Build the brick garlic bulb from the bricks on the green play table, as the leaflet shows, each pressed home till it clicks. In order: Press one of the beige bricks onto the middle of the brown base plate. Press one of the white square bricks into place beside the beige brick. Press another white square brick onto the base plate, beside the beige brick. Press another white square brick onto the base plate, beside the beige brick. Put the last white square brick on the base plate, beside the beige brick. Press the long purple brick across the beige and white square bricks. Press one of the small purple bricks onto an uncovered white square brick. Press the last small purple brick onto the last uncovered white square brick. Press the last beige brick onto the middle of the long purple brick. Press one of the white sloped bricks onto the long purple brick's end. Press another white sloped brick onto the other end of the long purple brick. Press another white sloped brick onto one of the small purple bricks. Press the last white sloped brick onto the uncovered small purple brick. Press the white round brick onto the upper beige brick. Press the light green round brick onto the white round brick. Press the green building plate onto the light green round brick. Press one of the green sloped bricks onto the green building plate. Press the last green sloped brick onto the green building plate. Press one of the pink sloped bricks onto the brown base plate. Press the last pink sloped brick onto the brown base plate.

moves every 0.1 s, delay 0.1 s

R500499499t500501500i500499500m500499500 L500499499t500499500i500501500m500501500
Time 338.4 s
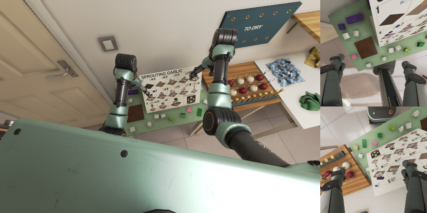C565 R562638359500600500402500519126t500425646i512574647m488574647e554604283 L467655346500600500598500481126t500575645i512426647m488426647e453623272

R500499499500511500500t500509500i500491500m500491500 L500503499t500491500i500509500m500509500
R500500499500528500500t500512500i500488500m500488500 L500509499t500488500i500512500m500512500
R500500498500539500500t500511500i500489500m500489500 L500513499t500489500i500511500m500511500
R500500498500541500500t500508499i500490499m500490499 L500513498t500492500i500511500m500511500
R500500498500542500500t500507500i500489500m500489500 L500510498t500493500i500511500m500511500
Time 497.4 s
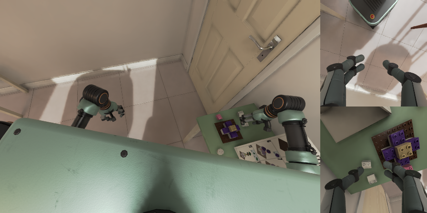C565 R628669307500600501402500518045t500469645i512530646m488532647e611610227 L438665314500600500414500448041t500530646i512471647m488472646e407618241

R516520509499519500500
R508511504500510500500
hold
R500499499
hold
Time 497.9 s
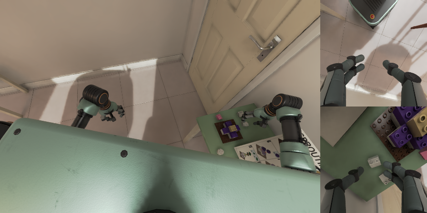C565 R634676310500600500409500541044t500469645i512530646m488530646e608611235 L438665314500600500414500448041t500530646i512471647m488472646e407618241

hold
hold
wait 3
R498508499500499500500
R497517500500498500500
R498519500
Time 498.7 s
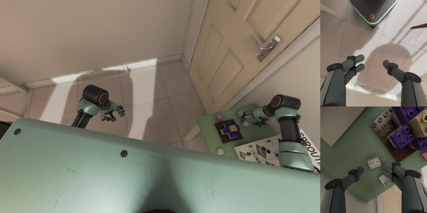C565 R634678310500600500408500540044t500469645i512530646m488530646e608611235 L438665314500600500414500448041t500530646i512471647m488472646e407618241

R500514500
R499509499
R499505499
hold
R500500499
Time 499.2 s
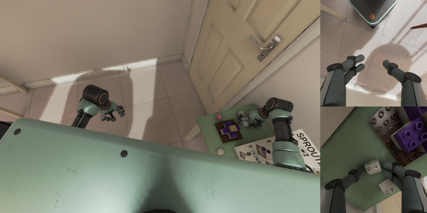C565 R633685310500600500408500539044t500469645i512530646m488530646e605613237 L438665314500600500414500448041t500530646i512471647m488472646e407618241

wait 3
Rt500511500i500490500
hold
Rt500509500
hold
Rt500503500i500495500
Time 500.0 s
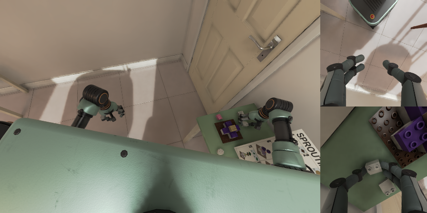C565 R634685310500600500408500539032t500478646i512522647m488530646e605613237 L438665314500600500414500448041t500530646i512471647m488472646e407618241

Rt500505499i500492499
Rt500506499i500490499
Rt500507498i500489497
Rt500508498i500488496
Rt500509497i500487495
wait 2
R499488499
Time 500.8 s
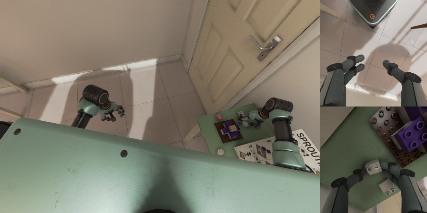C565 R634685310500600500408500539030t500479646i512521647m488530646e605613237 L438665314500600500414500448041t500530646i512471647m488472646e407618241

R496475499500499500500
R488466499500496501500
R477463499501491502500
R465464498501486501500
R456468497500483501500
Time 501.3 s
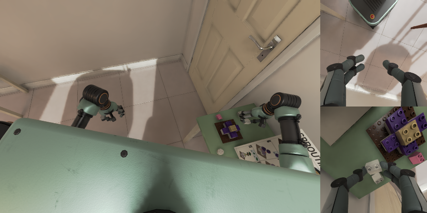C565 R627670310499600501405498531030t500479646i512521647m488530646e608612233 L438665314500600500414500448041t500530646i512471647m488472646e407618241

R454480496500484501500
R457491495500486500500
R468504495499491500500
R479512496499495500500
R490510498
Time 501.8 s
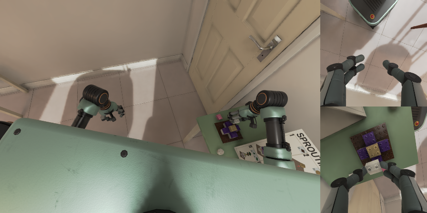C565 R607665308499600500400499508030t500479646i512521647m488530646e599618230 L438665314500600500414500448041t500530646i512471647m488472646e408618241

hold
hold
hold
hold
R500499499
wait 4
R499503499501500499500
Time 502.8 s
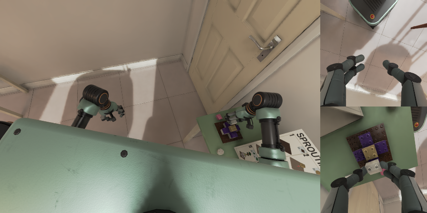C565 R605667308498600500400498507030t500479646i512521647m488530646e595619230 L438665314500600500414500448041t500530646i512471647m488472646e408618241

R498507499501501499500
R498509499
R499509498
R500507498500500499500
R501505497
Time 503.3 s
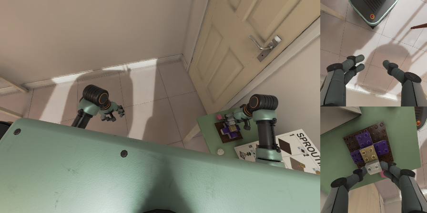C565 R604671308499600501400499508030t500479646i512521647m488530646e594620229 L438665314500600500414500448041t500530646i512471647m488472646e408618241

R500503497
R500502498
R500501500
R500501500t500501500i500498499
Rt500502500i500497499
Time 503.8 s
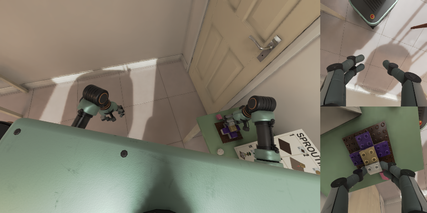C565 R605673308500600501400500508030t500479646i512521647m488530646e593621229 L438665314500600500414500448041t500530646i512471647m488472646e408618241

R500501499t500503499i500495498
Rt500504498i500493497
Rt500505498i500491497
Rt500506497i500490497
hold
hold
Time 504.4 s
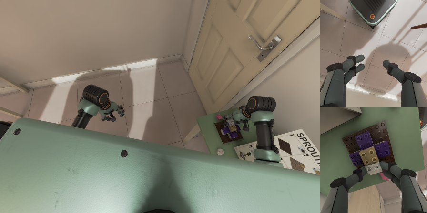C565 R605673308500600501400500508030t500478645i512521646m488530646e593621229 L438665314500600500414500448041t500530646i512471647m488472646e408618241

Rt500501500i500499500
Rt500500501i500500501
Rt500498500i500502500m500502500
Rt500497500i500502500m500503500
Rt500497500i500503499
Rm500499500
Rt500496500i500503500m500497500
Ri500503500m500495500
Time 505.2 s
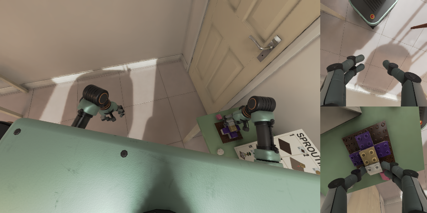C565 R605673307500600501400500508037t500475645i512525646m488532646e593621229 L438665314500600500414500448041t500530646i512471647m488472646e408618241

R499496500
R499491501m500498500
R500487502
R503485501
R508488502
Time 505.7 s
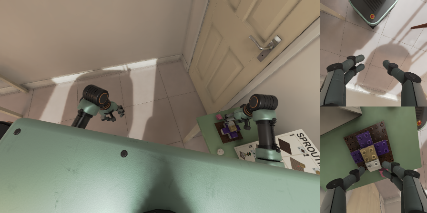C565 R605669308500600501400500508039t500471645i512527646m488528646e593620229 L438665314500600500414500448041t500530646i512471647m488472646e408618241

R515493503
R516497503500499500500
R512500502
R507504501499499500500
R502507500
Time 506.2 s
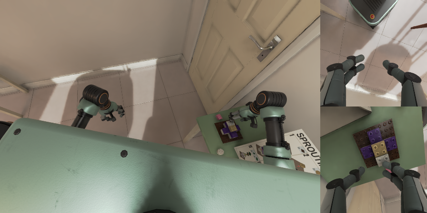C565 R611667310500600500400500507039t500471645i512528646m488528646e599618231 L438665314500600500414500448041t500530646i512471647m488472646e407618241

R499508499
R499509499
R500510498i500502502
R501508498i500504503
Ri500504503
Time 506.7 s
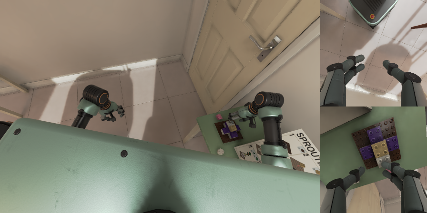C565 R612670311500600500400500506038t500471645i512525644m488528646e598618233 L438665314500600500414500448041t500530646i512471647m488472646e408618242

hold
R502505499i500505504
R501500498i500506504
R501499498i500506504
hold
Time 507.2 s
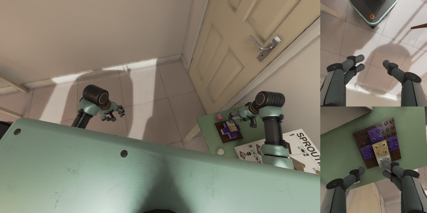C565 R612669310500600500400500506039t500471645i512527647m488528646e598618233 L438665314500600500414500448041t500530646i512471647m488472646e408618242

hold
R499501499i500505502
hold
Ri500505501
hold
R501496501501500500500t500498500i500508500m500502500
R504487505501499500500
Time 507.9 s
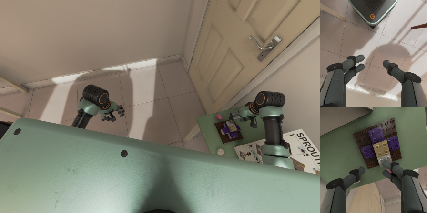C565 R612669310500600500400500506039t500471645i512528648m488528646e598618232 L438665314500600500414500448041t500530646i512471647m488472646e408618242

R514488512500491500500t500498500i500503499
R527501519500478500500i500497499
R535512524500469500500
R535516524500467500500
R531517521501471499500
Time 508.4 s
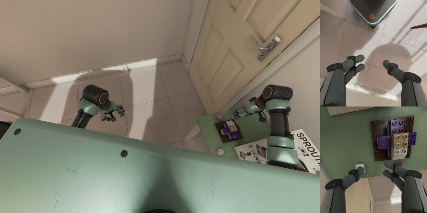C565 R622669318499600500402499479044t500469645i512532647m488530646e602615241 L438665314500600500414500448041t500530646i512471647m488472646e408618241

R523516515501480499500
R513512508501489499500
R505505503
hold
hold
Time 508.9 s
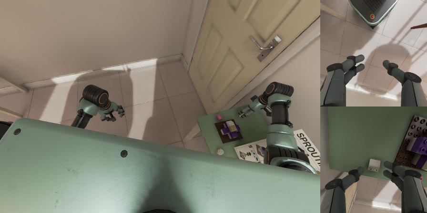C565 R632676325500600500414500449044t500469645i512531647m488530646e602611252 L438665314500600500414500448041t500530646i512471647m488472646e407618241

R499499499500500500500
hold
hold
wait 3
R499508500
R499517501500499500500
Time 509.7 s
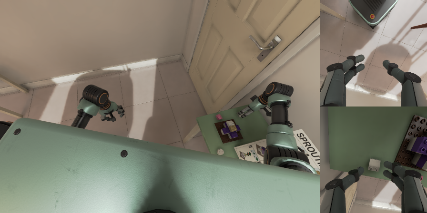C565 R632676325500600500414500449044t500469645i512531647m488530646e602611252 L438665314500600500414500448041t500530646i512471647m488472646e407618241

R499518500
R500514500
R500509499
R499505499
hold
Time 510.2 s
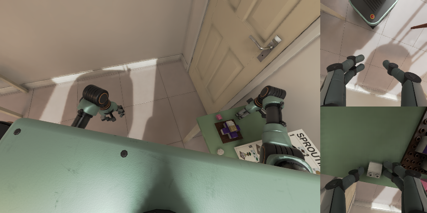C565 R632684325500600500414500448044t500469645i512531647m488530646e600612254 L438665314500600500414500448041t500530646i512471647m488472646e407618241

R500500499
hold
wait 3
Rt500510500m500491500
Rm500490500
Rm500491500
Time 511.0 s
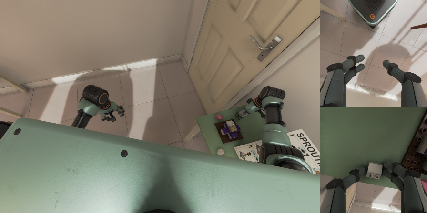C565 R632685325500600500414500448038t500473645i512531647m488527647e600612254 L438665314500600500414500448041t500530646i512471647m488472646e407618241

hold
Rt500503500m500495500
Rt500505500m500493499
Rt500506500m500490499
Rt500507499m500489498
Rt500508498m500487497
Rt500508497m500486495
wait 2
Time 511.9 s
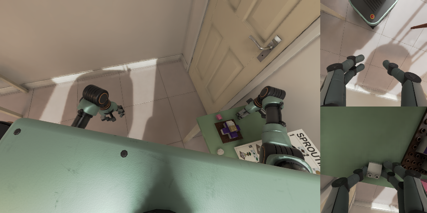C565 R632684326500600500414500448030t500479647i512531647m488521648e600612254 L438665314500600500414500448041t500530646i512471647m488472646e407618241

R498488498
R497476495
R492468488499500500500
R486466478498501501500
R479468467498501501500
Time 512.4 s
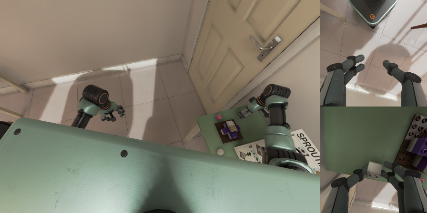C565 R630676323500600500414500448030t500478646i512531647m488521647e601612249 L438665314500600500414500448041t500530646i512471647m488472646e407618241

R475473459498501501500
R472479453499502501500
R471484452500502501500
R472491455501501501500
R474498462501501501500
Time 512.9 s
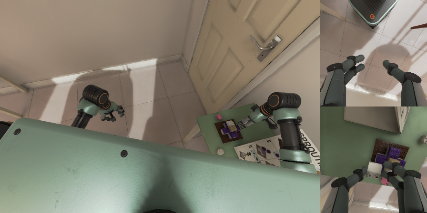C565 R617663302499600498413499451030t500478646i512531647m488521647e609611225 L438665314500600500414500448041t500530646i512471647m488472646e407618241

R481507474
R488513483
R494510492500500501500
R498503497
hold
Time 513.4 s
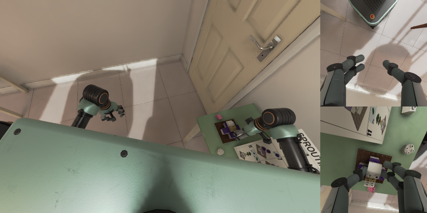C565 R609667290499600499413499451030t500478646i512531647m488521647e610608211 L438665314500600500414500448041t500530646i512471647m488472646e408618242

hold
hold
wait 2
R499503500
R499507500500500499500
R498509500
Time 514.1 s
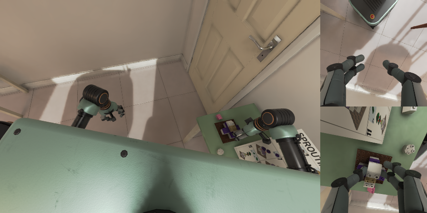C565 R609668290499600499413498451030t500478646i512531647m488521647e610608211 L438665314500600500414500448041t500530646i512471647m488472646e408618241

R499508500
R499506501501499499500
R499504502
R499502501
R500501500
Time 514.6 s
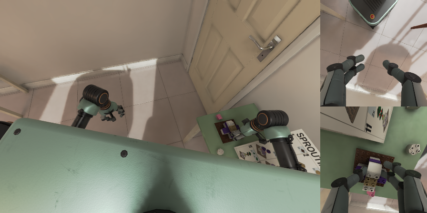C565 R608672291500600500413500451030t500478646i512531647m488521647e605612212 L438665314500600500414500448041t500530646i512471647m488472646e408618241

R500502499
R500502499
R499501499
hold
hold
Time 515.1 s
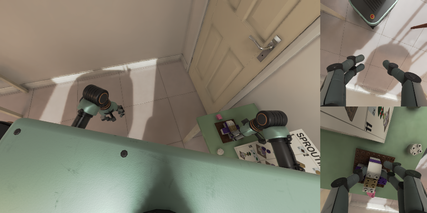C565 R608673291500600500413500450030t500478646i512531647m488520647e605612212 L438665314500600500414500448041t500530646i512471647m488472646e408618242

R500500499
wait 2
Rt500501500m500499500
Rt500500501m500499500
Rt500499500i500502500m500501500
Rt500498500i500503500m500502500
Rt500496499i500505500m500504500
Rt500493499m500508499
Ri500501500m500506499
Rt500497499i500497499m500503499
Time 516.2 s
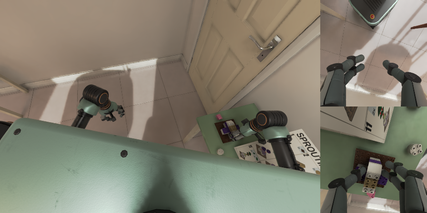C565 R608673291500600500413500450042t500472646i512535647m488527647e605612212 L438665314500600500414500448041t500530646i512471647m488472646e408618241

R500496499i500495500
R500491498i500494500
R501487497
R503487498
R508489501
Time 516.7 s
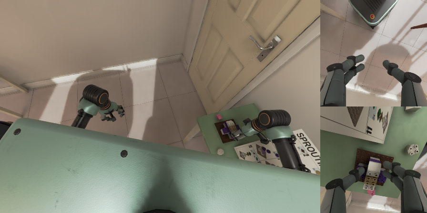C565 R609669290500600500413500451041t500470645i512529647m488528647e607610211 L438665314500600500414500448041t500530646i512471647m488472646e408618241

R515493504500501500500
R517497504
R512500502
R506504500
R502506500
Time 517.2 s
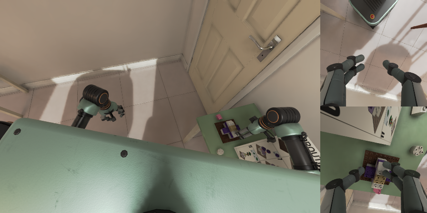C565 R615667292500600500413500451041t500470645i512528647m488528647e613606213 L438665314500600500414500448041t500530646i512471647m488472646e407618241

R500508500
R499509499
R500510499
hold
R501507500m500502503
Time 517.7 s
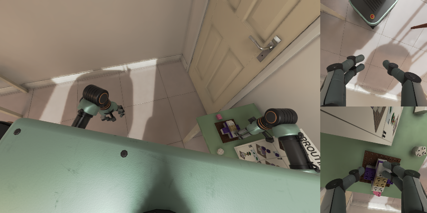C564 R616670293499600500413499451040t500470645i512528647m488526644e612608214 L438665314500600500414500448041t500530646i512471647m488472646e408618242

hold
R502504500m500503504
R502500500
R501499500m500504504
R500500499
hold
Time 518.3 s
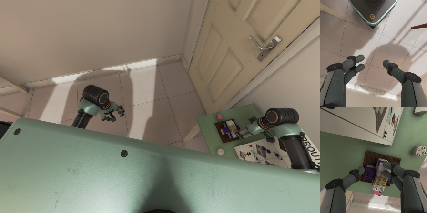C565 R616669292499600500413499451041t500470645i512528647m488528647e612607213 L438665314500600500414500448041t500530646i512471647m488472646e408618242

hold
R497491497500502500500
R494481495500506500500m500503500
R488480495501518500500m500500498
R481485495501531501500m500498498
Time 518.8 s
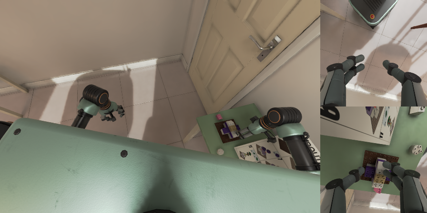C565 R614665291499600500411499455042t500470645i512528647m488530649e615604212 L438665314500600500414500448041t500530646i512471647m488472646e407618241

R478489495501537502500
R478492495501537502500
R479494496501538502500
R480494496501539502500
R479493495502538502500
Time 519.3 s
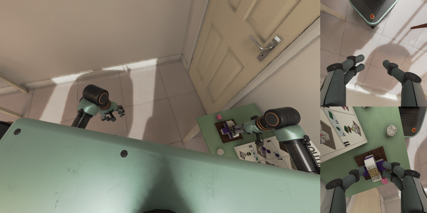C565 R604660290498600503401497516041t500470645i512528647m488528647e613604209 L438665314500600500414500448041t500530646i512471647m488472646e408618242

R478493495502536501500
R477493496501530501500
R478493496501523501500
R486495498501513500500
hold
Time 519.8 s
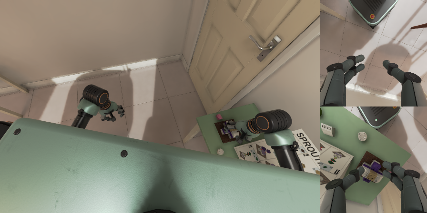C565 R592657288499600507428494569041t500470645i512528647m488528647e605611206 L438665314500600500414500448041t500530646i512471647m488472646e408618242

hold
hold
hold
hold
B499499497
